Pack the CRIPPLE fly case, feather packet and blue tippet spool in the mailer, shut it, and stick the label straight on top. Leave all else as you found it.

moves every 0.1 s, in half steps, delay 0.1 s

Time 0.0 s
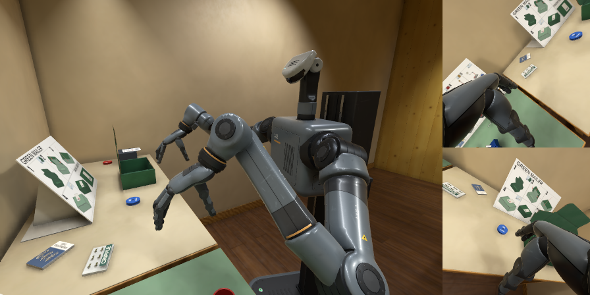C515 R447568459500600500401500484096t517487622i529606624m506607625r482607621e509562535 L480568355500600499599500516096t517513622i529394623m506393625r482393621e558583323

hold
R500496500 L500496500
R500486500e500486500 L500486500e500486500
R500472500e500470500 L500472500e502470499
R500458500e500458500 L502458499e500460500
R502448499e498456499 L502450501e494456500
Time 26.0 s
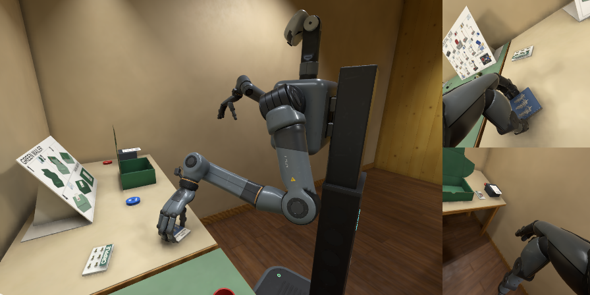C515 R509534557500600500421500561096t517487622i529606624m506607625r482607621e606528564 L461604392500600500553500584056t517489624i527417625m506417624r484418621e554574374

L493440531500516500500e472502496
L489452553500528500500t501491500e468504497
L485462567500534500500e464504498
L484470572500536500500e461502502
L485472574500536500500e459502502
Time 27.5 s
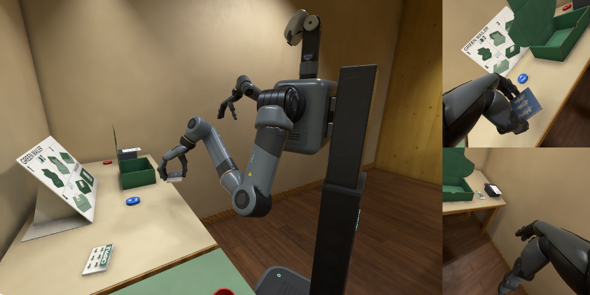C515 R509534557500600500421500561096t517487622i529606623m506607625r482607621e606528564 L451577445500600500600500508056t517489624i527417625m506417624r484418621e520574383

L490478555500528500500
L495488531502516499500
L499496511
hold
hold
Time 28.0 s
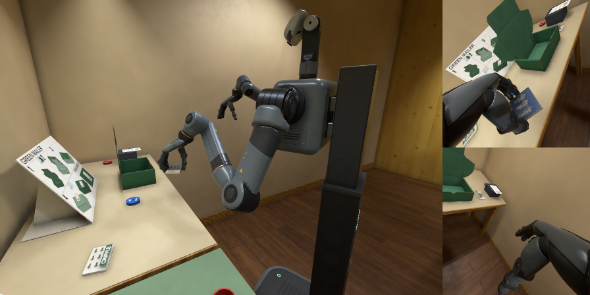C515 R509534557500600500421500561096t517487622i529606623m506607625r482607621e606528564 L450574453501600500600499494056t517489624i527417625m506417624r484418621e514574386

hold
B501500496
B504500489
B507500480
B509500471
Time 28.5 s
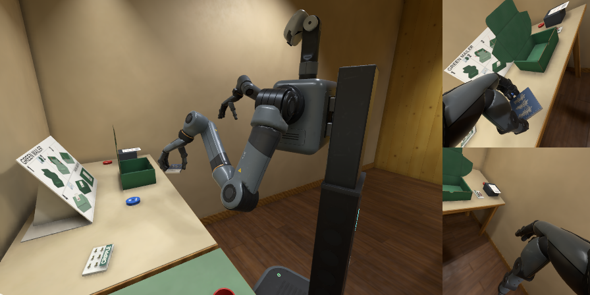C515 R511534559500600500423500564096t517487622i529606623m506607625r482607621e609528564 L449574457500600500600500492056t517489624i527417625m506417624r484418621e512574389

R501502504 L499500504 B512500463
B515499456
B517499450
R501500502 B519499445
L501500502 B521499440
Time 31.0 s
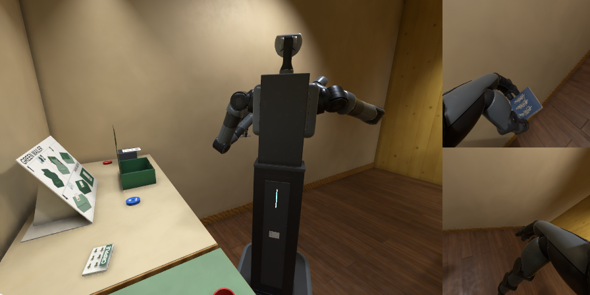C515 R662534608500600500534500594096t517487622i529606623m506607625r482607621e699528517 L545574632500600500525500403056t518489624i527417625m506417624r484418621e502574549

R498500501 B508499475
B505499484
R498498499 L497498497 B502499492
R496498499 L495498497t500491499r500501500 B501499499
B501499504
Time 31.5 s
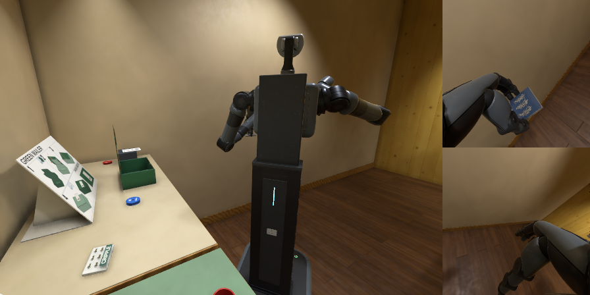C515 R669534606500600500538500592096t517487622i529606623m506607625r482607621e701528513 L553574635500600500521500402056t518489624i527417625m506417624r484418621e506574555

B502499510
B503499517
B505499522
B506499527
L498500501 B507499532
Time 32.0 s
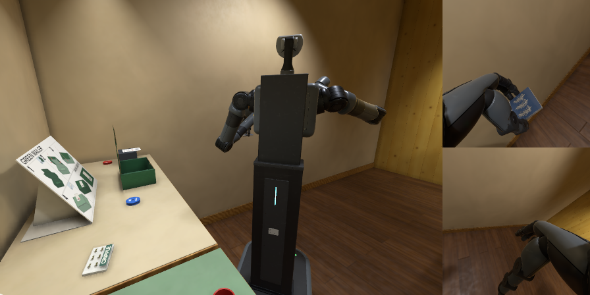C515 R663534613500600500533500594096t517487622i529606623m506607625r482607621e701528523 L545574636500600500527500404056t517489623i527417625m506417624r484418621e503574553

R498500501 B508499537
B509499542
B510500547
L498500499 B511500552
R498498501 B513500557
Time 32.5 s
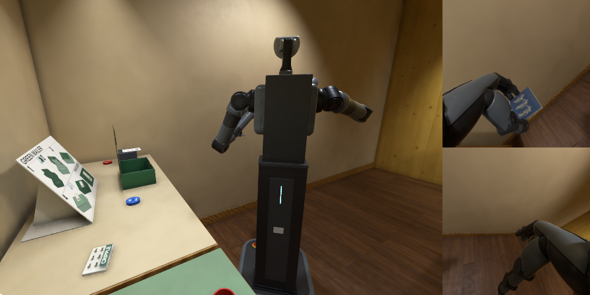C515 R646534629500600500518500598096t517487622i529606623m506607625r482607621e697528546 L526574634500600500541500409056t517489623i527417625m506417624r484418621e497574546

B514500562
R498500501 B514500566
Lt499491500i500505500 B515500571
B516501574
B517501578
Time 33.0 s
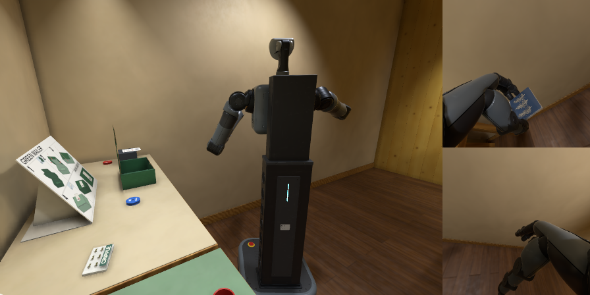C515 R616534649500600500496500600096t517487622i529606623m506607625r482607621e684528579 L499574627500600500560500420056t516489624i527417625m506417624r484418621e490574534

R498500501 L498502501 B517501581
R498500501 B518501583
B519501587
B520501589
B520502592
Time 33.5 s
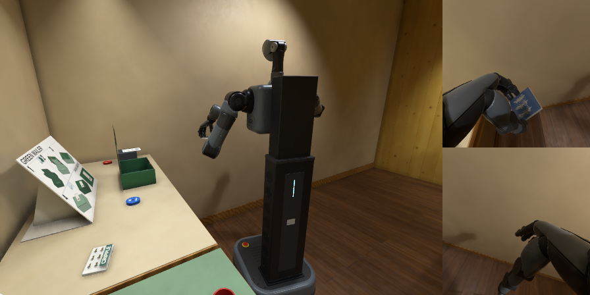C515 R569534664500600500465500594096t517487622i529606623m506607625r482607621e659528616 L464574607500600500582500443056t516489624i527417625m506417624r484418621e485574517

R498500501 Lt502491499i500505499 B520502594
B520502594
B521502594
B521502595
L499500498 B521502594
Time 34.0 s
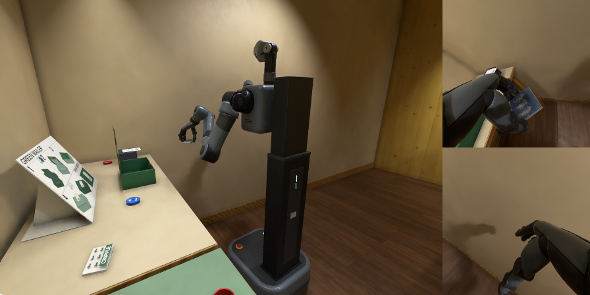C515 R522534664500600500439500580096t517487622i529606623m506607625r482607621e619528646 L439574579500600500595500469056t517489623i527417624m506417624r484418621e485574498

B521502595
B521502595
B521502594
B521502592
B521502592
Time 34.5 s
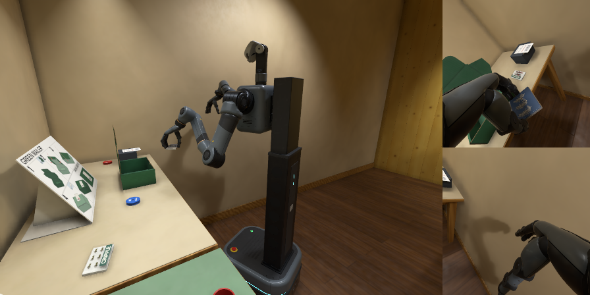C515 R473534649500600500417500555096t517487622i529606623m506607625r482607621e570528663 L422574540500600500600500502056t517489623i527417624m506417624r484418621e492574479

B520503591
B520503588
B519502584
B518502580
L501498502 B518502578
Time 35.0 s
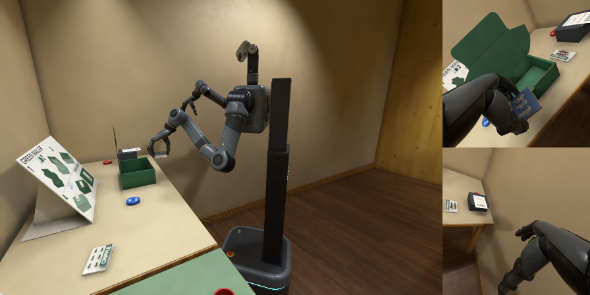C515 R433534619500600500404500527096t517487622i529606623m506607625r482607621e520528663 L418574500500600500594500533056t517489623i527417624m506417624r484418621e504574464

B518502575
B517502572
B516502569
B515502565
B514502560
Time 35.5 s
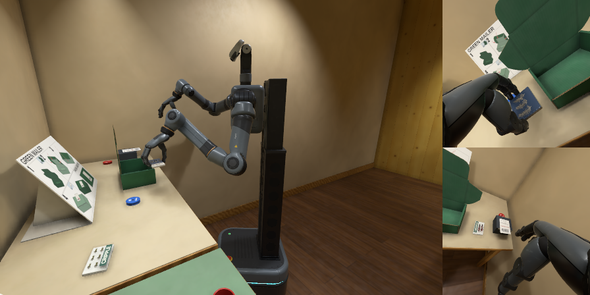C515 R407534585500600500400500500096t517487622i529606623m506607625r482607621e480528651 L425574467500600500582500557056t517489623i527417624m506417624r484418621e517574455

R502498501 B513502556
L501500502 B512502552
B512502549
B510502544
R501500502 B509502539
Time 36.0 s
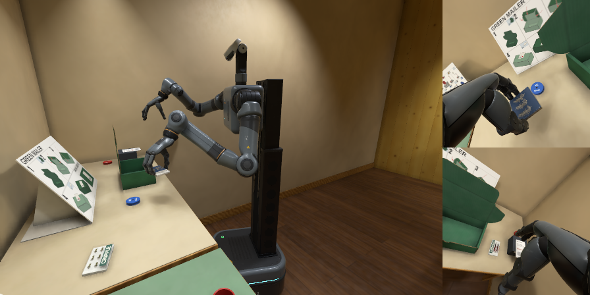C515 R395534557500600500402500481096t517487622i529606623m506607625r482607621e454528636 L435574445500600500570500572056t517489623i527417624m506417624r484418621e528574450

B508501535
L501498502 B507501530
B506501526
B505501522
B504501517
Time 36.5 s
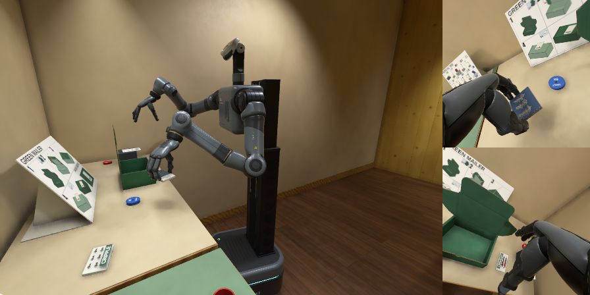C515 R390534540500600500405500470096t517487622i529606623m506607625r482607621e441528625 L443574432500600500561500579056t517489623i527417624m506417624r484418621e534574449

R501500504 L501500502 B503501512
Lt500491500i501505500m500504499r500501500 B501501507
hold
hold
L500498500
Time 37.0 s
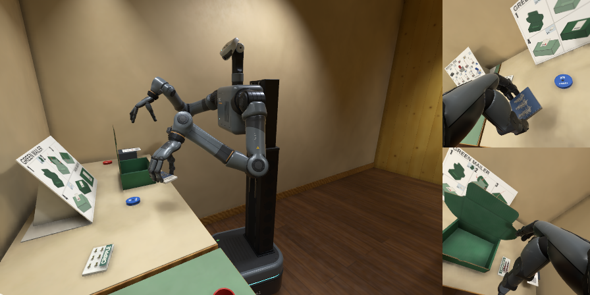C515 R390534538500600500405500468096t517487622i529606623m506607625r482607621e438528623 L444574431500600500560500580056t517489624i527417624m506417624r484419621e536574449

hold
R499500498
hold
hold
R489486504 L480502529500504500500 B500500500
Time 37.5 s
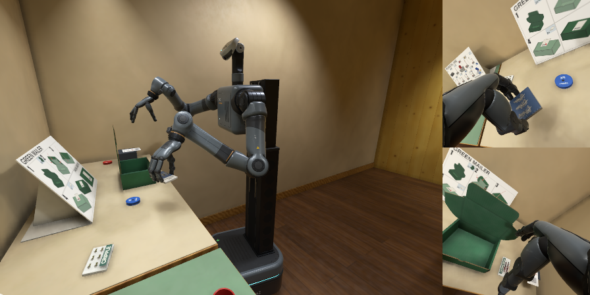C515 R390534537500600500405500468096t517487622i529606623m506607625r482607621e438528623 L444574431500600500559500580056t517489624i527417624m506417624r484419621e536574449

R473470508 L455504560500508500500
R460460512 L442504576500512500500
R454456514 L437504582500512500500
R462458512500502500500 L436504584500512500500
R473468508 L438504584500512500500
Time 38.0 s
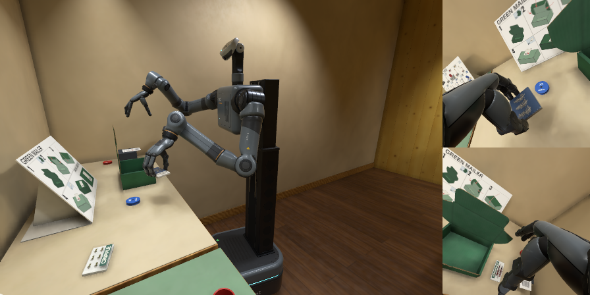C515 R381524540500600500405500468096t517487622i529606623m506607625r482607621e435523620 L430575450500600499567500575056t517489624i527417624m506417624r484418621e522574453

R485482505 L440506583501512502500e443494518
L440506583501512502500
L437506582501514502500
L438504584502514499500
L440504583502512499500e441484526
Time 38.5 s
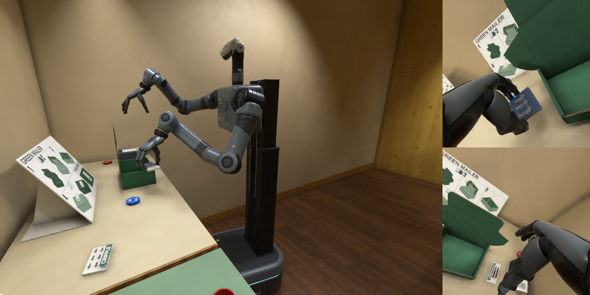C515 R379522541500600500405500469096t517487622i529606623m506607625r482607621e434522619 L412577475501600500576499566056t517489624i527417624m506417624r484418621e506572460

L438504584501512502500e438472510
L437506582501512502500e437464498
L439506581501512502500e433454491
L439506581501512502500e432450498
L439506581502514499500e430444505
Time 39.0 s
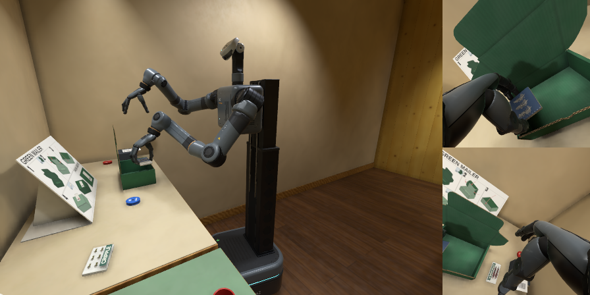C515 R379522541500600500405500469096t517487622i529606623m506607625r482607621e434522619 L397579496500600499582500558056t517489624i527417624m506417624r484419621e488562462

L440506583502514499500e430438509
L439504581501512502500e431432515
L443504574501510502500e445446533
L452504563502510501500e463464545
L472502540
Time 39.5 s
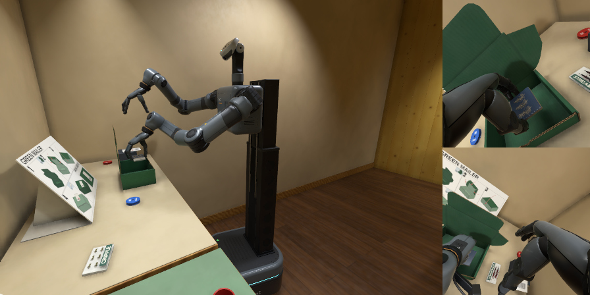C515 R379522541500600500405500469096t517487622i529606623m506607625r482607621e434522619 L382580518501600499588500548056t517489624i527417624m506417624r484419621e472547470

hold
hold
R501498498
hold
hold
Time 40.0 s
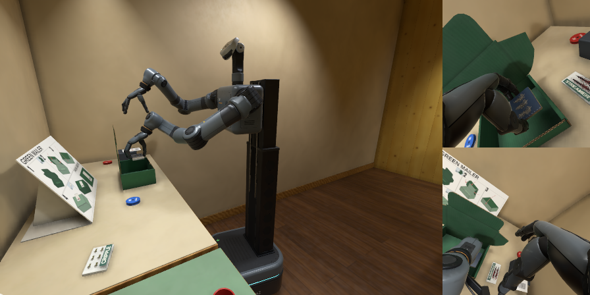C515 R379522541500600500405500469096t517487622i529606623m506607625r482607621e434522619 L381580518500600500588500548056t517489624i527417624m506417624r484419621e471546471

L508510479
L514524458
L507550460
L493572477
L486576490
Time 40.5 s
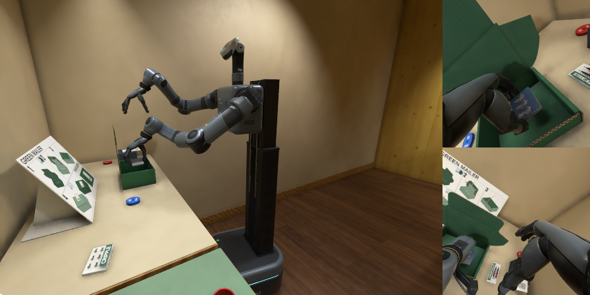C515 R379522541500600500405500469096t517487622i529606623m506607625r482607621e434522619 L382590511500600500588500548056t517489624i527417624m506417624r484419621e475550467

L488566495
L493548496
L497530497e501502502
L501524498e500502500
L500520500e501504502
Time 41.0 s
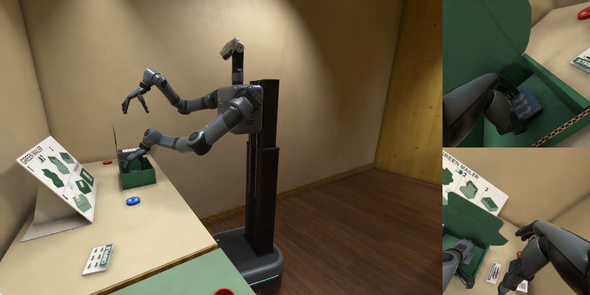C515 R379522541500600500405500469096t517487622i529606623m506607625r482607621e434522619 L380603510500600500588500548056t517489624i527417624m506417624r484418621e476552469

L501514502
hold
hold
hold
L497496505
L491494513
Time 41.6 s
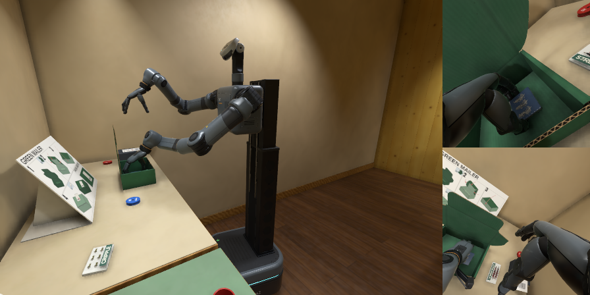C515 R379522541500600500405500469096t517487622i529606623m506607625r482607621e434522619 L380604510500600500588500548056t517489624i527417624m506417624r484419621e476553470

L489496518
L491500517
L493502512
L495504506
hold
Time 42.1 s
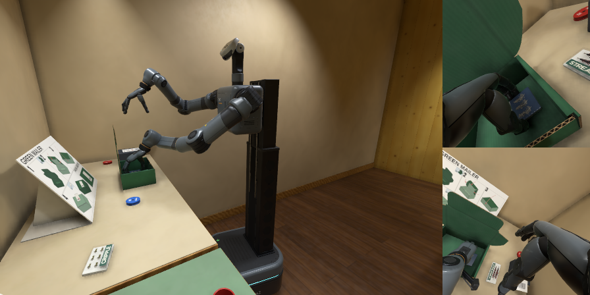C515 R379522541500600500405500469096t517487622i529606623m506607625r482607621e434522619 L378604514500600500588500548056t517489624i527417624m506417624r484418621e474551474

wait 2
Lt501495500i500502500m500502500
Lt499500500i500501500m500501500r500501500
Lt500501500i500499500m500499500r500499500
Lt500501500i500498500m500498500r500498500
Lt500502500i500497500m500497500r500497500
Lt500503500i500497500m500497500r500496500
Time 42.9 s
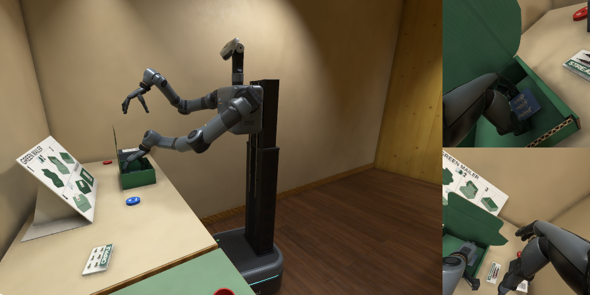C515 R379522541500600500405500469096t517487622i529606623m506607625r482607621e434522619 L378605514500600500588500548060t516492624i527415624m506415624r484417621e474551474

Lt500504500i500496500m500496500r499494500
hold
hold
hold
L502484501
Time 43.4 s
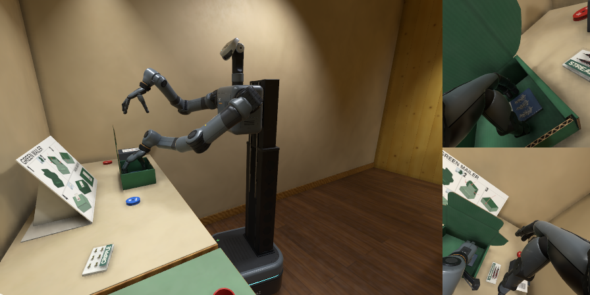C515 R379522541500600500405500469096t517487622i529606623m506607625r482607621e434522619 L378605514500600500588500548068t516495624i527411625m506411624r484411621e474551474

L502454501
L507424504
L517406509e492482481
L530406503e496486472
L542418487e504494459
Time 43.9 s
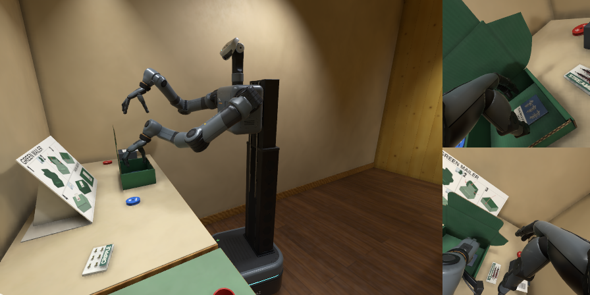C515 R379522541500600500405500469096t517487622i529606623m506607625r482607621e434522619 L381585515500600500588500548068t516495624i527411624m506411624r484411621e473548469

L552442459499502498500e519502438
L554472429e537510424
L555494412499504498500e553516419
L555500406e563518420
L555500406499504498500e566514423
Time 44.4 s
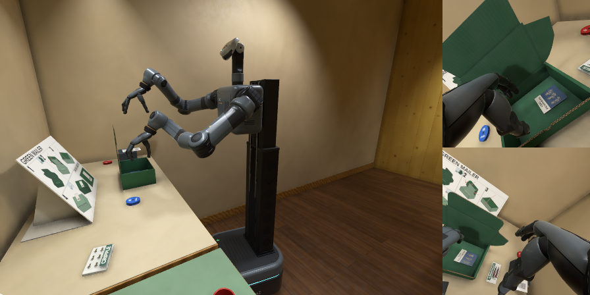C515 R379522541500600500405500469096t517487622i529606623m506607625r482607621e434522619 L395577497499600500589501546068t516495624i527411624m506411624r484411621e483551450

L555500406499504498500e571508426
L553500406499504498500
L553500406500504500500
L555500406500504500500
L555498406501504498500
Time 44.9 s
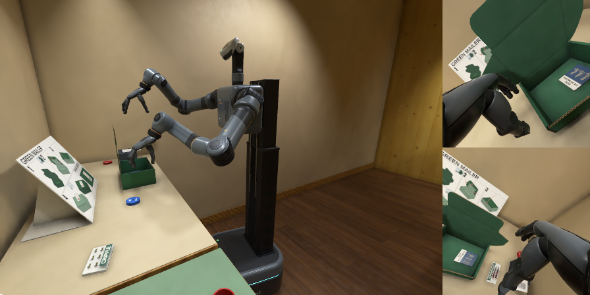C515 R379522541500600500405500469096t517487622i529606623m506607625r482607621e434522619 L409577472499600500591501542068t516495624i527411624m506411624r484411621e504552431

L548500404499504498500e582478448
L542502404499504498500e580472453
L534506400500504500500e574470463
L523510397500504500500e566470469
L512514394
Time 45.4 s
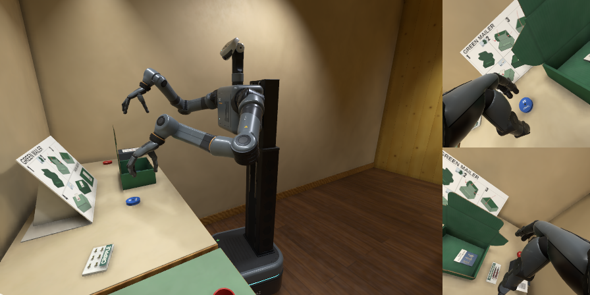C515 R379522541500600500405500469096t517487622i529606623m506607625r482607621e434522619 L419578445500600500592500538068t516495624i527411624m506411624r484411621e525545419

L503514393500504500500
L497516394
L496518392500504500500
L496518397
L495516395498504501500
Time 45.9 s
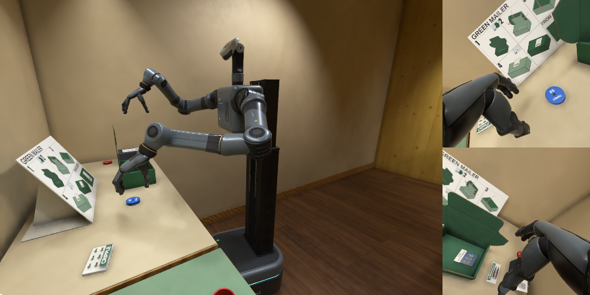C515 R379522541500600500405500469096t517487622i529606623m506607625r482607621e434522619 L418583414500600501594500534068t516495624i527411624m506411624r484411621e531539415

L495516395
L497516394500504500500
L497518394500504500500
L495516395498504501500
L496516397
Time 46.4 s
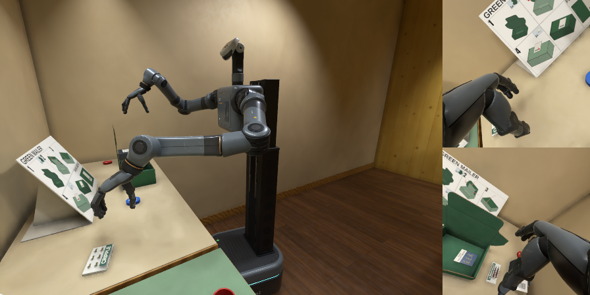C515 R379522541500600500405500469096t517487622i529606623m506607625r482607621e434522619 L416587388500600500595500531068t516495624i527411624m506411624r484411621e527536414

R500500500 L495516395498504501500
L495516401
L496514411498502501500
L497510436498502501500
L499504469
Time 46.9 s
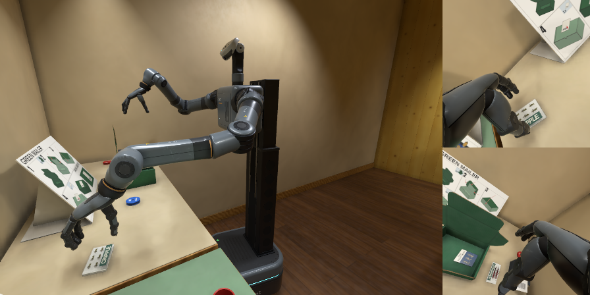C515 R379522541500600500405500469096t517487622i529606623m506607625r482607621e434522619 L414591363500600501596500528068t516495624i527411624m506411624r484411621e514535416

hold
hold
hold
L502530501t500504500i500496500m500496500r500496500
L505560503
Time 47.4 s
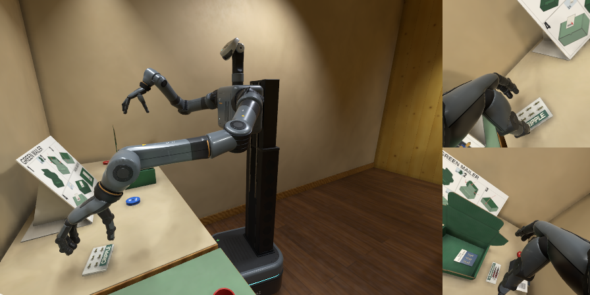C515 R379522541500600500405500469096t517487622i529606623m506607625r482607621e434522619 L415595363500600500596500528072t516497624i528409625m506409624r483409621e513535417

L505568503
L502552499500500500500
L498538501
L499526502
hold
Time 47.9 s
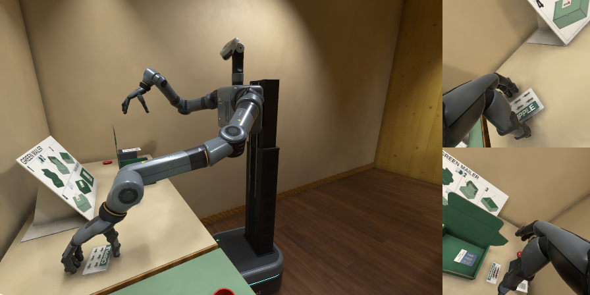C515 R379522541500600500405500469096t517487622i529606623m506607625r482607621e434522619 L415605363499600500596501528075t516499624i528407625m506408624r483407621e509540420

L502510501
Lm500499501
hold
L502508501t501498500i500504500m500503501r500503500
L502506501t501496500i499506500m500505501r501506500
L502504499i499506500
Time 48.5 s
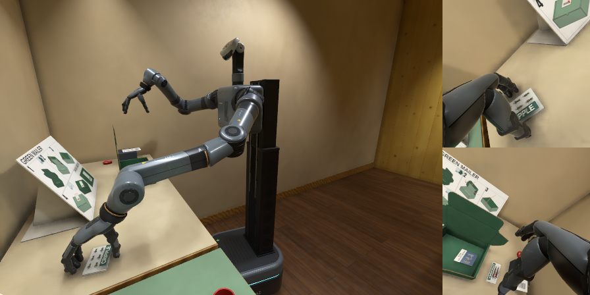C515 R379522541500600500405500469096t517487622i529606623m506607625r482607621e434522619 L415605363499600499596501528072t517498624i527411625m506408624r484410621e509540420

Lt500496500i499506500m500505500r501505500
Lt500496500i499506500m500505500r500505500
Lt500496500i499506500m500505500r500505500
L502504501t500496500i499505500m500505500r500505500
Lt500495500i500505500m500505500r500505500
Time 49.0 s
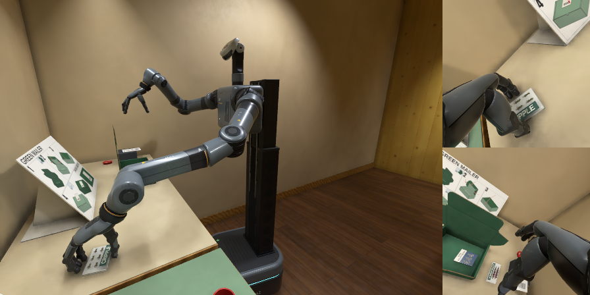C515 R379522541500600500405500469096t517487622i529606623m506607625r482607621e434522619 L415605363499600500596501528061t517494624i527419625m506413624r484417621e509540420

Lt500495500i500505500m500505500r500505500
Lt500495500i500505500m500505500r500505500
Lt500501500i500499500m500505500r500505500
Lm500505500r500499500
Lm500505500
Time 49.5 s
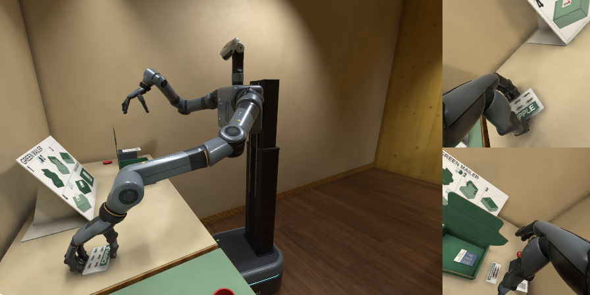C515 R379522541500600500405500469096t517487622i529606623m506607625r482607621e434522619 L415605363499600500596501528055t517493624i526421625m506420624r485423621e509540420

Lt500499500m500505500
L502498501i500501500m500499500
L504474505t500494500i500502500m500500499
L502446514t500490500i500505500m500501500r500501500e533480479
L503440545500498500500t500490500m500503500
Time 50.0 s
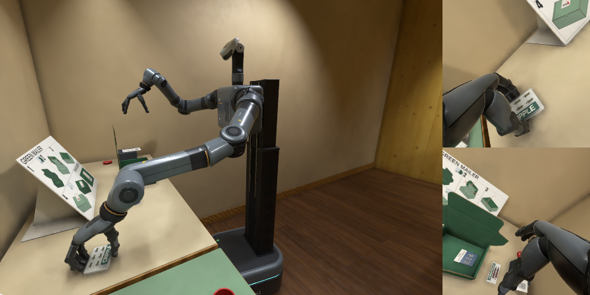C515 R379522541500600500405500469096t517487622i529606623m506607625r482607621e434522619 L415600364500600500596500528053t517491624i526422625m506421624r485421621e513538418

L509450583502496499500t500490500i500506500m500505500
L511464605502494499500i499507499
L510468608
L509472610500496500500t501490499i500506499r500501500
L509472610502494499500
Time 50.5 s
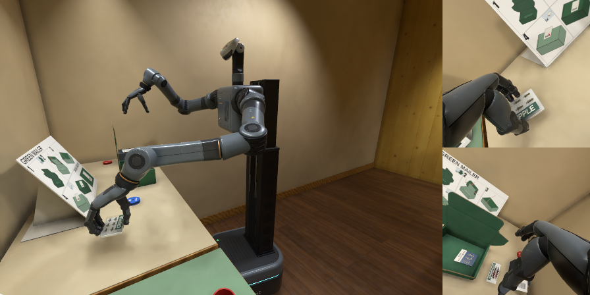C515 R379522541500600500405500469096t517487622i529606623m506607625r482607621e434522619 L418590387500600499595500531052t516491624i526423625m506423625r485422621e530537414

L510470610502494499500
L510470610502496499500
L510470610502496499500
L508472608502496499500
L507474611500494500500e491512505
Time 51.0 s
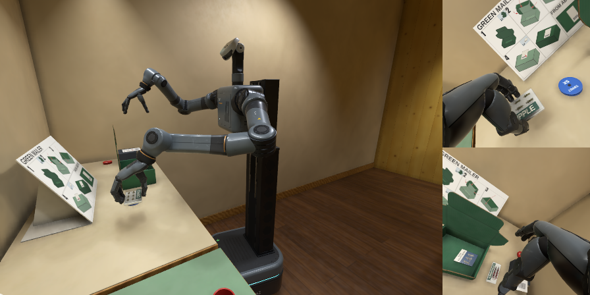C515 R379522541500600500405500469096t517487622i529606623m506607625r482607621e434522619 L422582419500600500593500537052t517491623i526423625m506423625r485422621e534539415

L502474610500494500500
L492478611502496499500
L479484609502496499500
L466492607500496500500
L454500602499496498500
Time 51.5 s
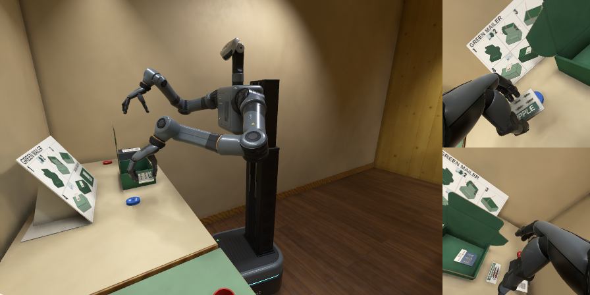C515 R379522541500600500405500469096t517487622i529606623m506607625r482607621e434522619 L419577449499600500591501541052t517491623i526423625m506423625r485422621e522547420

L447504600499496498500
L444504599500496500500e408520549
L444506599501496502500e411512552
L444506599501496502500
L444506599500496500500
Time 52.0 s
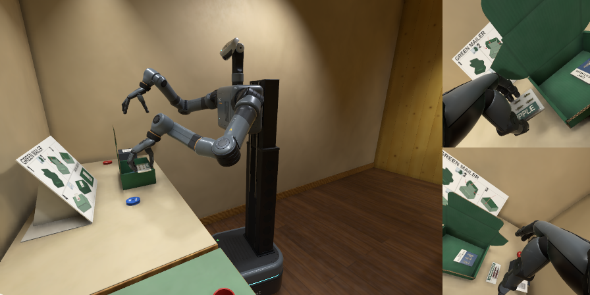C515 R379522541500600500405500469096t517487622i529606623m506607625r482607621e434522619 L406579473500600500589500545052t517491623i526423625m506423625r485422621e498552434

L444504599500496500500
L450504589500496500500t502490500m500504499r500501500
L460504573501496502500e447490554
L477502541
L493500512
